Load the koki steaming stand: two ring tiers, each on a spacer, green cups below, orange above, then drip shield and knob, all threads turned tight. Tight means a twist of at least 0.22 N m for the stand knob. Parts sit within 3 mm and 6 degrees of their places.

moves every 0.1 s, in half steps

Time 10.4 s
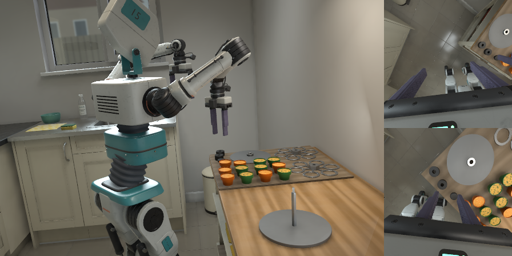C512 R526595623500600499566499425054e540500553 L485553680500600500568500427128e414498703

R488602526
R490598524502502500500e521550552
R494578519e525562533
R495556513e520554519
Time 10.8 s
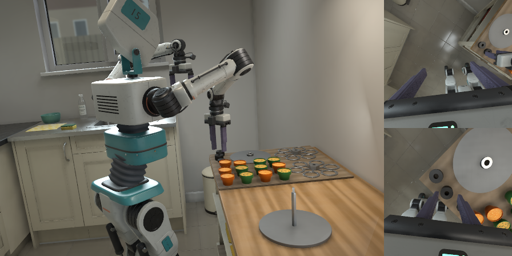C512 R524614628500600499566500425054e544510565 L485553680500600500568500427128e414498703

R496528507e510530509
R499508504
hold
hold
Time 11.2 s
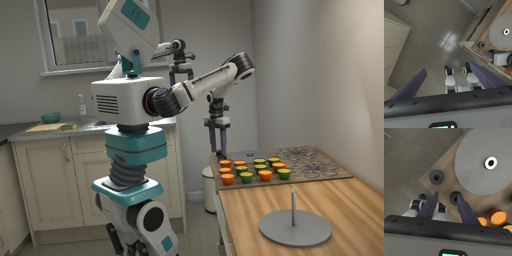C512 R523616628500600500566500425054e546514566 L485553680500600500568500427128e414498703

R504492491
R509488479
R513496470
R514510464
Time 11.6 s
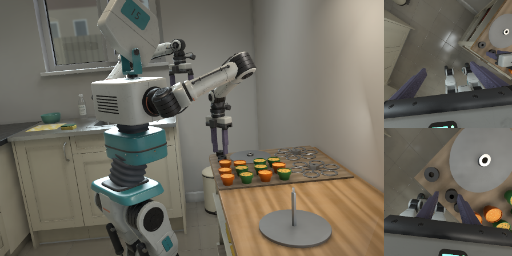C512 R526616623500600500566500425054e546513561 L485553680500600500568500427128e414498703

R512526476
R504538491
R500534498
R500522500
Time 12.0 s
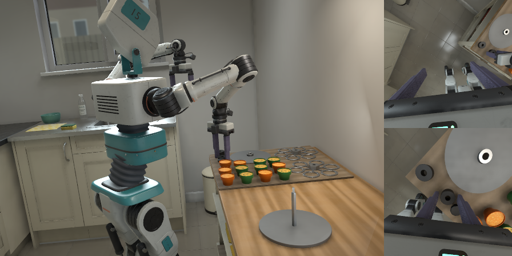C512 R526622621500600500566500425054e547516560 L485553681500600500568500427128e414498703

R500512500
R500504500
hold
R500498500500500500481
hold
R500500500
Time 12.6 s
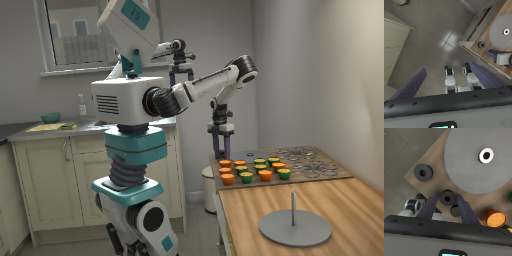C512 R527623621500600500566500425054e547516561 L485553680500600500568500427128e414498703

hold
hold
hold
R500496500
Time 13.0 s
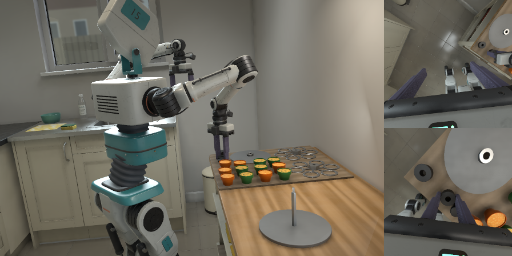C512 R527623621500600500566500425041e547516561 L485553680500600500568500427128e414498703

R500476500500500500494
R500450498
R504426482e492472453
R508410467500500500500e492472430
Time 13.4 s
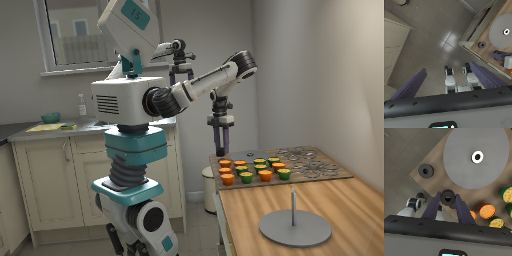C512 R527613620500600500566500425041e546512555 L485553681500600500568500427128e414498703

R512408449
R514414438
R516418432
R517420428
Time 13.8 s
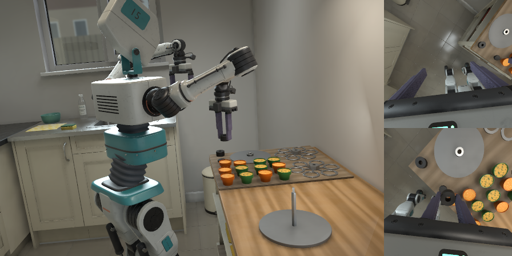C512 R530592605500600501566501425041e542508535 L485553680500600500568500427128e414498703

R518422424
R518426420e475532412
R521428419e475542420
R521430417e475544431
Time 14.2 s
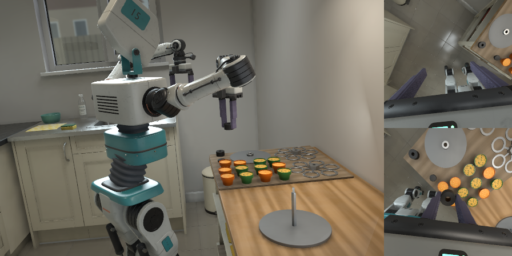C512 R534575588500600501566501425041e537515515 L485553680500600500568500427128e414498703

R524432415e477548439
R523440419
R518460441
R511478463
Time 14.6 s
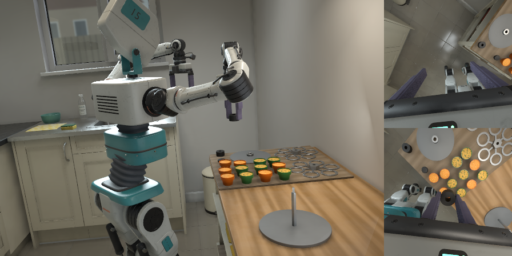C512 R538565573500600501566501425041e532525504 L485553680500600500568500427128e414498703

R508486475
R507488479
R507490479
R507488477e492506490
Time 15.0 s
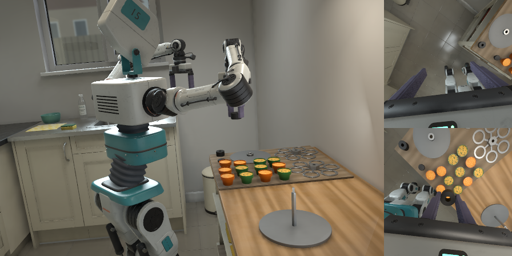C512 R539562569500600500566500425041e531528502 L485553680500600500568500427128e414498703

R507486479e487494487
R505488479e482490481
R505488477e478484480
R506488473e474486478
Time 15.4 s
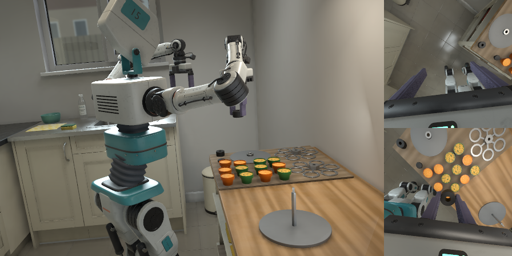C512 R541559564500600500566500425041e528526498 L485553680500600500568500427128e414498703

R507490471e472486477
R505490470e472490477
R505490468e470486479
R505490468e470488479
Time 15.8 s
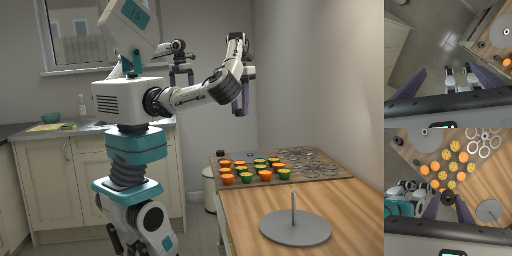C512 R542557557500600500566500425041e522524494 L485553680500600500568500427128e414498703

R505490468e472490481
R512490447e448478469
R521490417e408456456
R524500397e387448457
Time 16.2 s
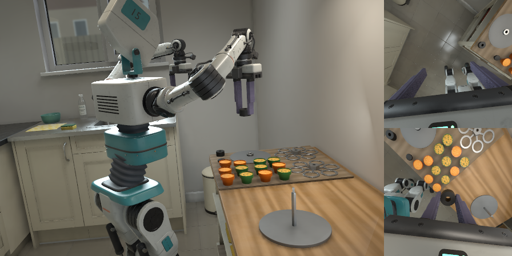C512 R544555546499600500566501425041e509519487 L485553681500600500568500427128e414498703

R522514394e389448472
R526524397e407458485
R526530397e433486487
R526532397e456508486
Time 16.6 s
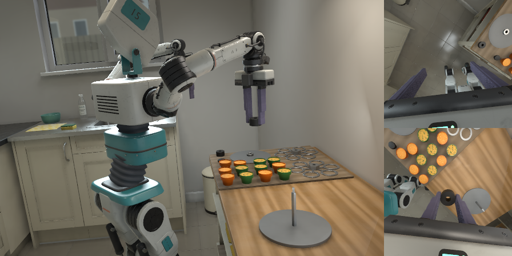C512 R550561520500600501566501424041e489511482 L485553681500600500568500427128e414498703

R526534397
R525534399
R527534400
R527532400
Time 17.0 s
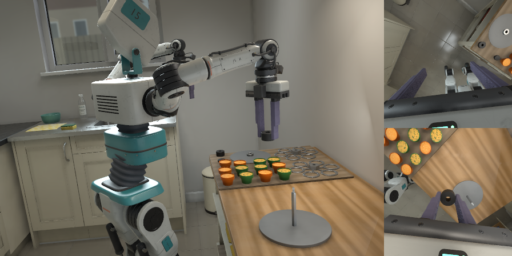C512 R554567501500600501566501424041e484515480 L485553680500600500568500427128e414498703

R527532400
R527536400
R526542403
R524554413
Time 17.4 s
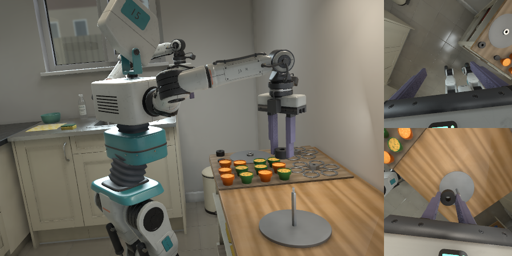C512 R560577476500600501565501424041e485518479 L485553680500600500568500427128e414498703

R522564423
R517562442
R512550464
R508530483
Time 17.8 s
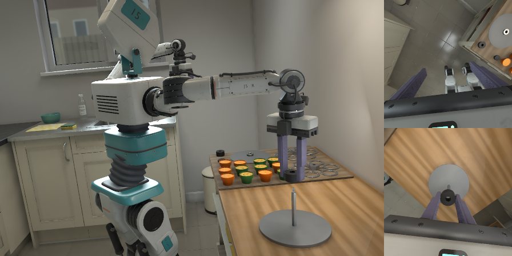C512 R563589465500600500566501425041e489523479 L485553680500600500568500427128e414498703

R503512495
hold
hold
R502512500
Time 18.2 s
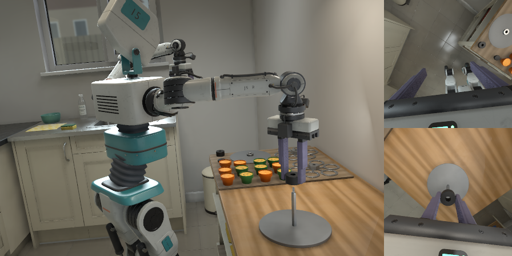C512 R563590465500600500566500425041e489523479 L485553680500600500568500427128e414498703

R504524501
R504534501
R501538502
R500532502
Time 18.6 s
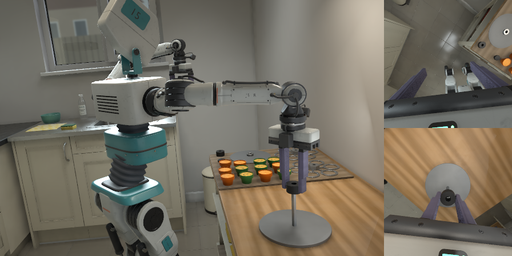C512 R563597465500600500566500425041e490525478 L485553680500600500568500427128e414498703

R500520500
R502510500
hold
hold
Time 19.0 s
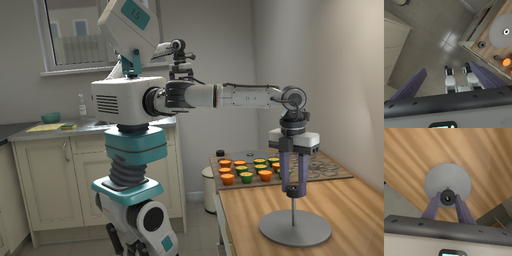C512 R563599465500600500566500425041e490526478 L485553680500600500568500427128e414498703

R500520500
R500540500
R502556500
R502564500
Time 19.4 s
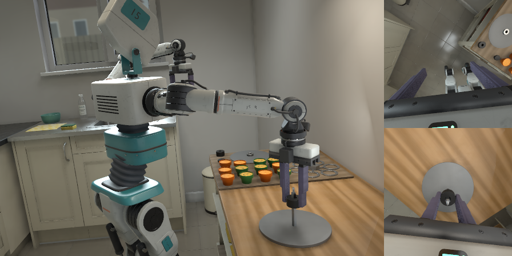C512 R563609465500600500566500425041e490528478 L485553680500600500568500427128e414498703

R502568500
R502564500
R502552500
R502536500
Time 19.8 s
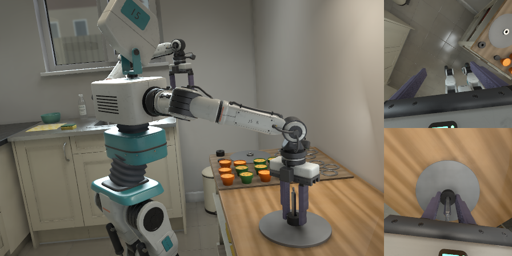C512 R563622465500600500566500425041e493532478 L485553680500600500568500427128e414498703

R502518500
hold
hold
R500500500
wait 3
R500500500500500500513
hold
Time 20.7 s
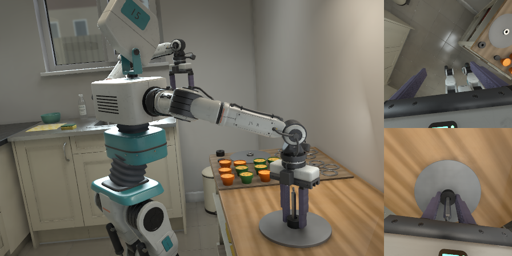C512 R563623465500600500566500425041e493532478 L485553680500600500568500427128e414498703

hold
hold
hold
hold
R500492500
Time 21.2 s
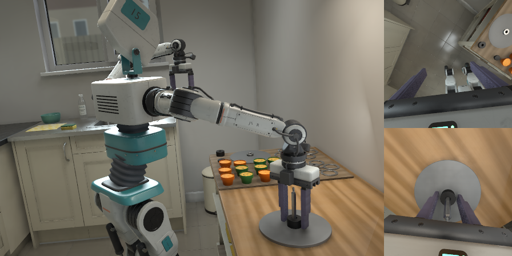C512 R563623465500600500566500425054e493532478 L485553680500600500568500427128e414498703

R502470500
R501444502
R501418504
R502402509
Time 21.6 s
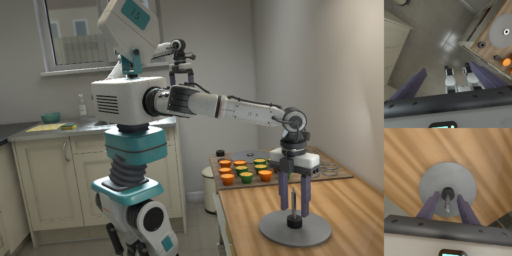C512 R564614465500600500566500425054e491529478 L485553680500600500568500427128e414498703

R505396513
R512410527
R527446553500502500500
R540482577500504500500
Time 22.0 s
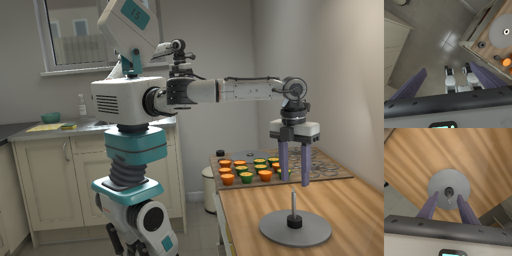C512 R567593472500600499565499424054e492524479 L485553680500600500568500427128e414498703

R545508590502504500500
R546520595502504500500
R546524595500504500500
R546524593500504500500
